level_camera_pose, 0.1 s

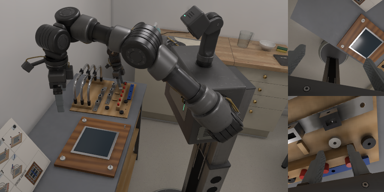R -97 1000 1539, 21 98 -4, 23 0 97, 42. L -239 516 689, 0 100 0, -21 0 98, 110. Base. Camera 1054, 4 58 81, 100 -7 0
R476750635521598496523500597042 L440629422500600500479500598110 B500500500

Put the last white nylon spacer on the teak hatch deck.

R475751635521598496523500597042
